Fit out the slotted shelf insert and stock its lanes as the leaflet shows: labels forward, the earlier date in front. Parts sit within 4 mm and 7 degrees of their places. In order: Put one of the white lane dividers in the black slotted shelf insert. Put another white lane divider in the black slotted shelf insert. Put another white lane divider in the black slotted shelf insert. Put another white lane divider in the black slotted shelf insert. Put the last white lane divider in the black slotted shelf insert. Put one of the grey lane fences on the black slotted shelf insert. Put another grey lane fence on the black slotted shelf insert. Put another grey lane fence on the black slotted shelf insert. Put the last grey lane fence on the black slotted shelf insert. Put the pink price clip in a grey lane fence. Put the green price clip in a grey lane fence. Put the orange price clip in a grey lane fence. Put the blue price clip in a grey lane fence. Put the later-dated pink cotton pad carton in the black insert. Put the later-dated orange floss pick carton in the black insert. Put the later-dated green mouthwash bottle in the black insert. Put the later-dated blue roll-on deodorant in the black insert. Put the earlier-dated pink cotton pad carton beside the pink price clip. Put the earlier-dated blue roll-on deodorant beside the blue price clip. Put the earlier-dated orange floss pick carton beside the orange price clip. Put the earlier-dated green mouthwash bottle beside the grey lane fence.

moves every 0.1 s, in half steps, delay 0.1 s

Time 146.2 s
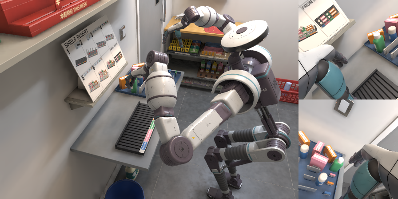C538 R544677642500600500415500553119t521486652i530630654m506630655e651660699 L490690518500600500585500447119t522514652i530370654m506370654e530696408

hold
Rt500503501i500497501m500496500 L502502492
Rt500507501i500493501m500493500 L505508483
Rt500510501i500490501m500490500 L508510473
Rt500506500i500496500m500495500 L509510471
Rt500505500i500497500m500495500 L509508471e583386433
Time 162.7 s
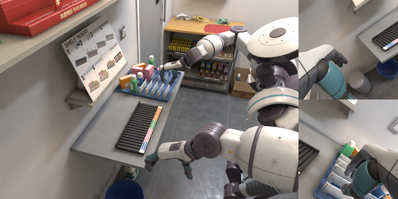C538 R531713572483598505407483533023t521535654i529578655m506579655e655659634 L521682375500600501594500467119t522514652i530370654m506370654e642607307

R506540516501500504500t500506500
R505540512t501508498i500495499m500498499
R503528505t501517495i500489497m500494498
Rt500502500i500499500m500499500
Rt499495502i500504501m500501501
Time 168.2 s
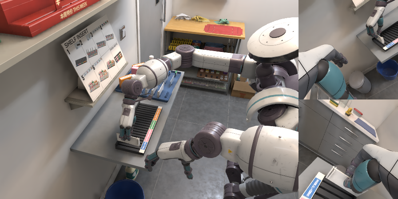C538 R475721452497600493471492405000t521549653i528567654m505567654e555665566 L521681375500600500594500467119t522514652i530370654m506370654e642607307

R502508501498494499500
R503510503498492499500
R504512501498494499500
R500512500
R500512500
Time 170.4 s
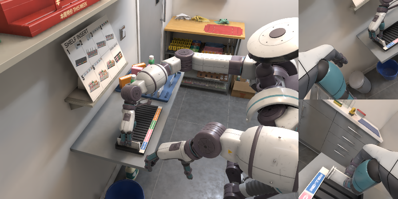C538 R475730453498600491475491404000t521548653i530567655m506567654e556671566 L521682375500600500594500467119t522514652i530370654m506370654e642607307

Rt500500499m500501499
Ri500501500m500501500
Rt500497500i500504500m500504500
Rt500494500i501507499m500506500
Rt500495500i501505500
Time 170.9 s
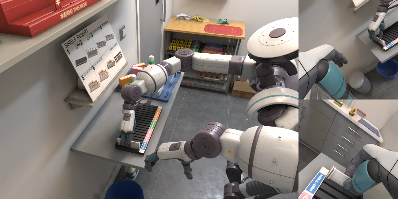C538 R475729453498600491475491404005t521545653i529571655m505571654e556671566 L521682375500600500594500467119t522514652i530370654m506370654e642607307

Ri501502500
R500490500
R500468500
R505454512500504500500
R514456536499514502500e522462546
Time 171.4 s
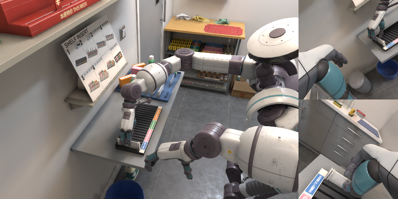C538 R475725453498600491475491404013t521541653i530574654m505575654e556670566 L521682375500600500594500467119t522514652i530370654m506370654e642607307

R526470564498524501500e541460577
R535482590495532503500e556460596
R540494602496538501500
R538498608496540501500
R537498605498540501500e579468593
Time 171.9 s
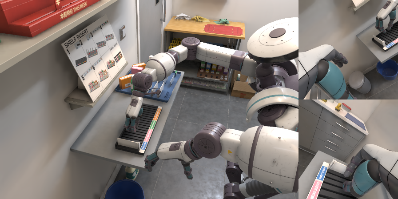C538 R482720472494599490452488413013t521541653i530574654m505575654e566661585 L521682375500600501594500467119t522514652i530370654m506370654e642607307

R537498605497540503500e581470585
R540498604497540503500e584476580
R539496606498538501500e586486574
R539498606498538501500e589496571
R539498606498540501500e589504565
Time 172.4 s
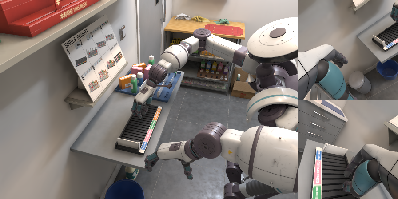C538 R491719498488599490426484435013t521541653i530574654m505575654e587655607 L521681375500600501594500467119t522514652i530370654m506370654e642607307

R542500605498540501500e591510559
R542496605499540504500e591512553
R542496605499540504500e594514549
R542500605499540502500e591514544
R540496604501540504500e589514537
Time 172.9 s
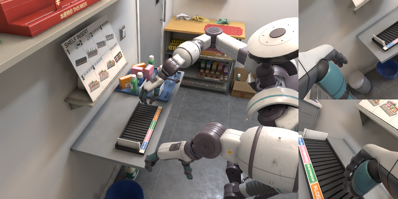C538 R501719525482598492408481465013t521541653i530574654m505575654e610658622 L521682375500600501594500467119t522514652i530370654m506370654e642607307

R542500605501540502500e586512532
R544498603501540502500e586510528
R544498603501540502500e581510522
R543498601501540504500e582506521
R543498601501540504500e575506514
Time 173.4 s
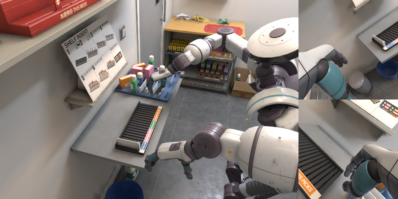C538 R511718552477597499403477498013t521541653i530574654m505575654e632661631 L521682375500600501594500467119t522514652i530370654m506370654e642607307

R543498601501540504500e572502511
R543500601501540502500
R538506587501534502500
R528520561502524501500
R515526534502514501500
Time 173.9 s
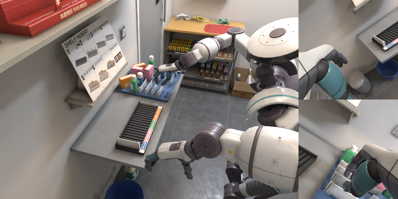C538 R520718576474596506408473529013t521541653i530574654m505575654e651662634 L521681375500600501594500467119t522514652i530370654m506370654e642607307

R504518514
hold
hold
hold
R500518500
R501536498
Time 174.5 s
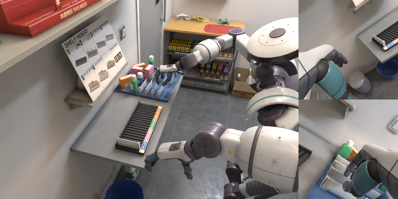C538 R522721579474596507409473533013t521541653i530574654m505575654e654663634 L521682375500600500594500467119t522514652i530370654m506370654e642607307

R501546498
R498540499t500501500i500499500m500499500e490508497
R498530499t500504500i500496500m500495500
R501520498
Rt500504500i500496500m500495500
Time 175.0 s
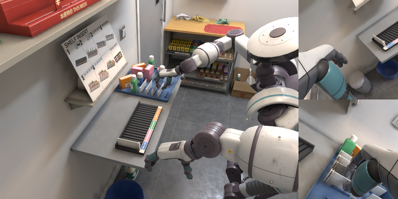C538 R521729579474596508409473532010t521543653i530573654m505573654e652666634 L521681375500600500594500467119t522514652i530370654m506370654e642607307

R500502500t500503500i500496500m500495500
Rt500503500i500496500m500495500
Rt500501500i500495500m500499500
Rt501504499i500498499m501499499
Rt502513496i499494497m501496498
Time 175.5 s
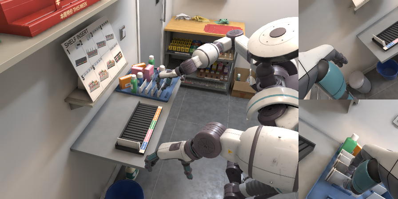C538 R521731579474596508409473532001t521546653i530567655m505567655e652666634 L521682375500600500594500467119t522514652i530370654m506370654e642607307

Rt502521492i499489494m501493496
R500488500t502522491i499487494m500492496
R500466500i500487495m500492496
R497446489500494500500
R493440467501486498500
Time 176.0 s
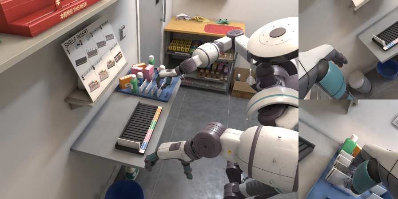C538 R521728579474596508409473532000t521549652i529567654m505567654e653666634 L521682375500600500594500467119t522514652i530370654m506370654e642607307

R489454440501476498500t502520492e477478499
R483474420501468496500
R480492406501464496500
R480496400499462496500
R481498398499460496500e440492490
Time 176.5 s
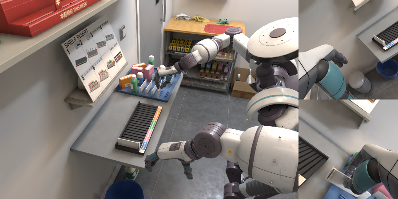C538 R519719563475597504404475512000t521549652i530566654m505567654e646662633 L521681375500600500594500467119t522514652i530370654m506370654e642607307

R480496400499460496500e435488487
R480498400501460496500e433486486
R482498401499460496500e431490481
R482498401499460496500e427486478
R481496402499462496500e426484475
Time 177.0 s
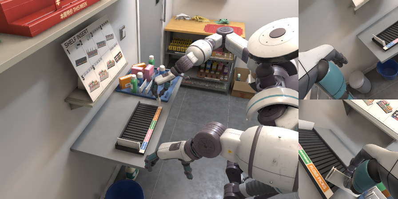C538 R515718537479598497405479479000t521549652i530566654m505567654e629660630 L521682375500600500594500467119t522514652i530370654m506370654e642607307

R480496402499462496500e423482472
R479498404499460496500e422482468
R477498403501460496500e417478462
R472496406501462496500
R465500408499462496500
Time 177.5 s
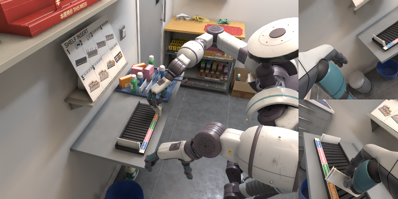C538 R510718513485598492417483448000t521549652i530566654m505567654e610655622 L521681375500600500594500467119t522514652i530370654m506370654e642607307

R458498410499460496500
R451498412501460496500e410488439
R444498414503462497500e406494430
R436498416503462497500e406510424
R429500418501462498500e408532418
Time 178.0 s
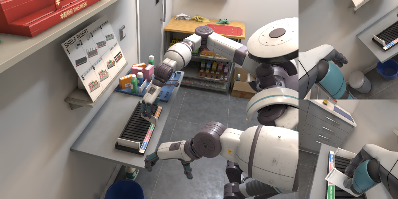C538 R500717490492599490438487423000t521549652i530566654m505567654e587652607 L521681375500600500594500467119t522514652i530370654m506370654e642607307

R424500421501460498500e412540413
R421502424502462499500e412542402
R432508434502468499500e427538409
R454522453502478501500e451534433
R476524476501488502500
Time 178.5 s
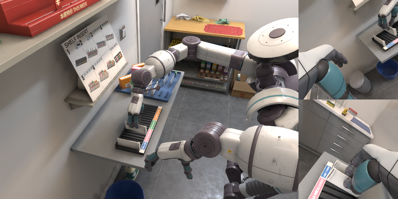C538 R482718470498600490466490406000t521549652i530566654m505567654e565660584 L521681375500600500594500467119t522514652i530370654m506370654e642607307

R492516493
hold
hold
R500498500500500500500
hold
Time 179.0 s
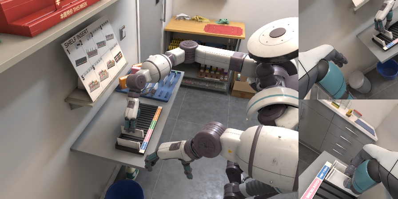C538 R479721467497600491471490405000t521549652i530566654m505567654e562664579 L521681375500600500594500467119t522514652i530370654m506370654e642607307

hold
R500502500
R502506501496500501500
R502510501493498504500
R499512502493498502500
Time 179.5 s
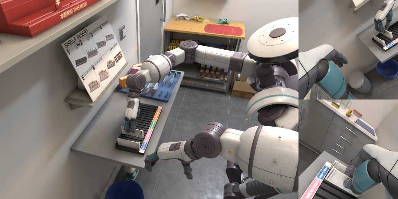C538 R479721467497599490471490405000t521549652i530566654m505567654e563664580 L521681375500600500594500467119t522514652i530370654m506370654e642607307

R499512502
R500512500
R501512498
R500512500
R500512500
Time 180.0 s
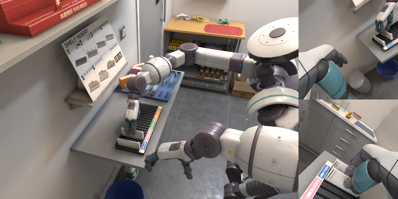C538 R479724467497599487472486405000t521549652i530566654m505567654e563668580 L521682375500600500594500467119t522514652i530370654m506370654e642607307

R499512502
R500512500
R500514500
R500512500
R500512500e500500500
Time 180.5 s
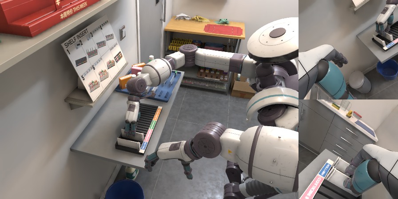C538 R479728467497599487472486405000t521549652i530566654m505567654e564670580 L521682375500600500594500467119t522514652i530370654m506370654e642607307

R500510500
R500508500
hold
R500502500
hold
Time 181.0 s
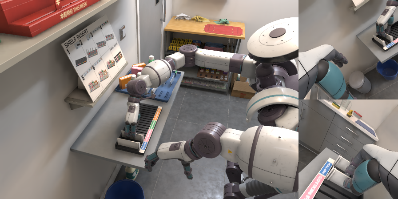C538 R479730467497599487472486405000t521549652i530566654m505567654e563671580 L521681375500600500594500467119t522514652i530370654m506370654e642607307

hold
R500500500t501511496i499493497m501495498
R500498500t500501500i500499500m500499500
Rt500499500i500501500m500501500
hold
Ri500501500m500501500
Rt500500499i500501500m500501500
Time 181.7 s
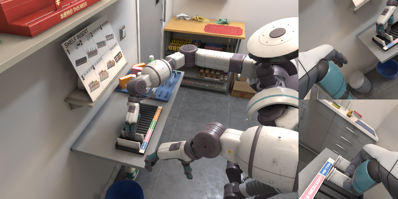C538 R479729467497599487472486405001t521546653i530568654m505568654e563671580 L521682375500600500594500467119t522514652i530370654m506370654e642607307

Rt500497500i500504500m500504500
Rt500496500
Rt500497500i500503500m500504500
R500488500t500499500i500502500m500503500
R500468500t500499501i500502500
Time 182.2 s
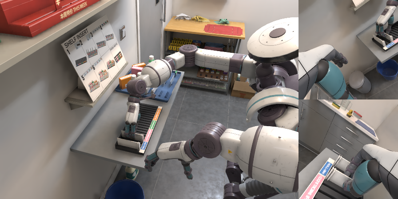C538 R479729467497599487472486405009t521543652i530572654m505573654e563671580 L521682375500600500594500467119t522514652i530370654m506370654e642607307

R503454511500506500500
R511456533500514500500e523462536
R519470560499524502500e542458561
R525482583498532501500e562460579
R528494594496536501500e571464582
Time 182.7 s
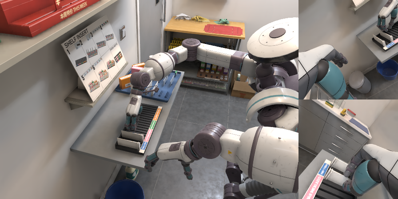C538 R482721475494599487461486409012t521542653i530574654m505574654e568664587 L521682375500600501594500467119t522514652i530370654m506370654e642607307

R527498598496538501500
R525498595498540501500
R525500597499540502500
R525496597499538502500e576472561
R527498598498538501500e577480557
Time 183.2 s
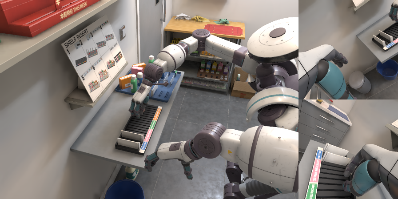C538 R487720499488599487433483427012t521542653i530574654m505574654e586655606 L521682375500600501594500467119t522514652i530370654m506370654e642607307

R527498598498538501500e578488553
R527498596499540502500e577498548
R527496596499540504500e578508545
R529498597499540504500e581514543
R529498597499538502500
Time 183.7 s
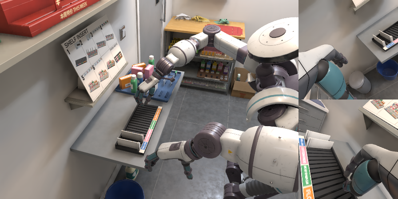C538 R494719524482598490413480454012t521542653i530574654m505574654e605654620 L521682375500600501594500467119t522514652i530370654m506370654e642607307

R529498597499538502500
R530496595501540502500
R530498595501540502500e570510525
R530498593501538502500e563508519
R530498595501538502500e562506517
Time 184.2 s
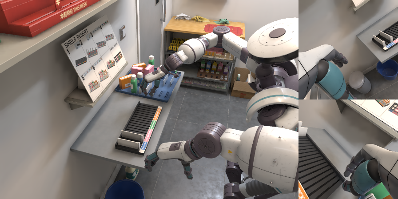C538 R500718549477597496404477486012t521542653i530574654m505574654e624658628 L521681375500600501594500467119t522514652i530370654m506370654e642607307

R532500593501540502500e562508517
R530496593501540502500e555508512
R531498591501540502500e553508512
R529496590501538502500e546504508
R527508577501532502500e536504505
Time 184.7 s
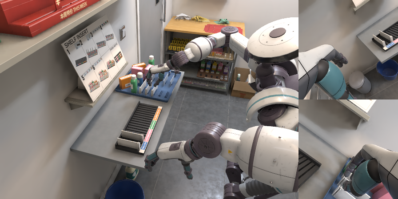C538 R508717572475597503405474519012t521542653i530574654m505574654e640660632 L521681375500600501594500467119t522514652i530370654m506370654e642607307

R520522552502524501500
R511526526502514501500
R503518509
hold
hold
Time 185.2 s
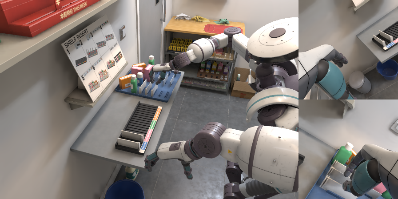C538 R511721583474596508410473533012t521542653i530574654m505574654e646662633 L521682375500600500594500467119t522514652i530370654m506370654e642607307

hold
R500518500
R500536500
R500546500
R498538499t500503500m500498500
R500530500t500506500i500496500m500495500
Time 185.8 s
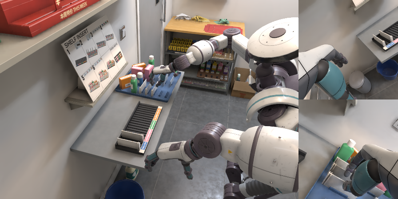C538 R511726582474596508409473533012t521542653i530574654m505574654e645664633 L521682375500600500594500467119t522514652i530370654m506370654e642607307

R500520500
Rt500505500i500496500m500495500
Rt500505500i500496500m500495500
R500500500t500500499i500496500m501500500
Rt500502499i499500500m500498499
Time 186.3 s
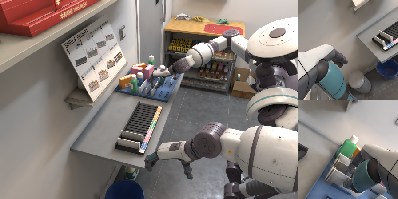C538 R511731582474596508409473533001t521548654i530569655m505569655e645666633 L521681375500600500594500467119t522514652i530370654m506370654e642607307

Rt501511496i499496498m500496498
Rt502520493i499491496m500493497
Rt503525491i500486494m501491496
R500488500
R500466500e500482500
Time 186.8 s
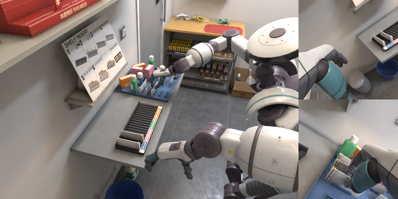C538 R511731582474596508409473533000t521550653i529568654m505568655e645666633 L521682375500600500594500467119t522514652i530370654m506370654e642607307

R498454485500492500500t503522491
R498460458501480498500
R497474432501468496500
R494482423501462496500
R493488420499462496500e476484497
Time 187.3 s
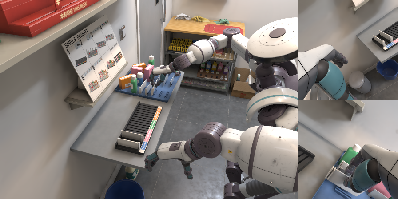C538 R511723575475597506406474522000t521550653i530568654m506568655e644662633 L521681375500600500594500467119t522514652i530370654m506370654e642607307

R495488419499462496500e472482496
R496488415499460496500e468484495
R496488415501460496500e461484490
R496488417501460496500e457478489
R496488417499460496500
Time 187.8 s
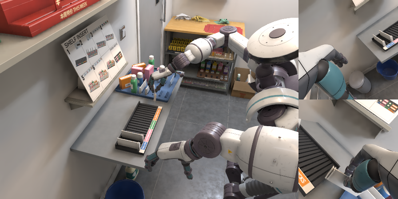C538 R510720554477597499403477489000t521550653i530568654m506568655e636659632 L521681375500600500594500467119t522514652i530370654m506370654e642607307

R496490417500462494500
R495486419500462494500
R495488419499460496500
R495488421499460496500e444476479
R490490424499462496500e439472475
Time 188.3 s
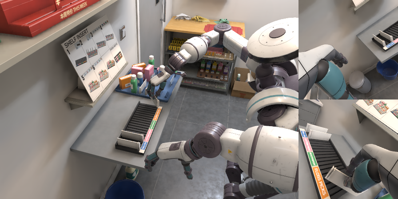C538 R510717533483598493412482457000t521550653i530568654m506568655e624654628 L521681375500600500594500467119t522514652i530370654m506370654e642607307

R483488424499462496500
R477492424500460494500
R471492429501460496500
R462494432503462497500
R455496434503462497500e414512451
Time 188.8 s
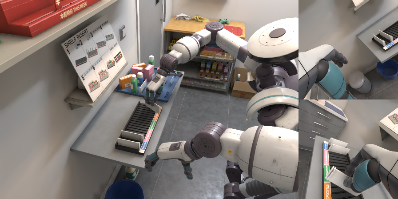C538 R506714514489599490431485429000t521550653i530568654m506568655e607649620 L521681375500600500594500467119t522514652i530370654m506370654e642607307

R447498434501462496500e409520443
R442500436503462497500e412524440
R439506438503462497500e411532434
R436512441502462499500e413536428
R449528453501470498500e429540437
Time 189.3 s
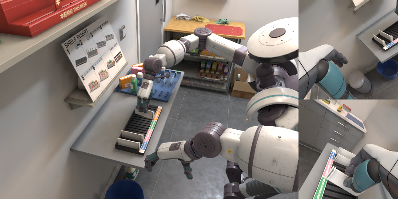C538 R493714498495599491457489410000t521550653i530568654m506568655e585654606 L521681375500600500594500467119t522514652i530370654m506370654e642607307

R469540472502482501500
R488536490
R498520499
hold
R500500500
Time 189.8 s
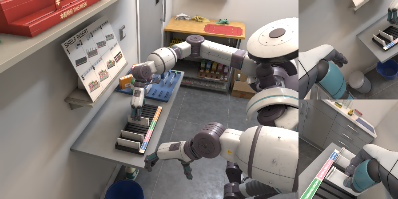C538 R486721491498600491471491405000t521550653i530568654m506568655e575661596 L521682375500600500594500467119t522514652i530370654m506370654e642607307

hold
hold
hold
R502502501498498501500
R503506503497496503500
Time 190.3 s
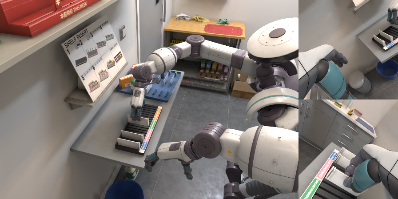C538 R486721491497600491471491405000t521550653i530568654m506568655e575661596 L521682375500600500594500467119t522514652i530370654m506370654e642607307

R501510502497496503500
R500510500
R500512500
R500512500
R500512500
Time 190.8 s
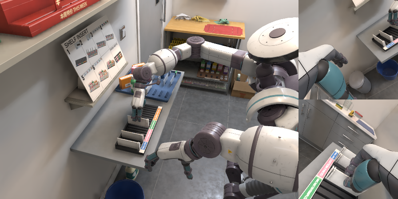C538 R486723491496599489473488404000t521550653i530568654m506568655e576664597 L521682375500600500594500467119t522514652i530370654m506370654e642607307

R500512500
R500512500
R500512500
R501512498e500500500
R500514500
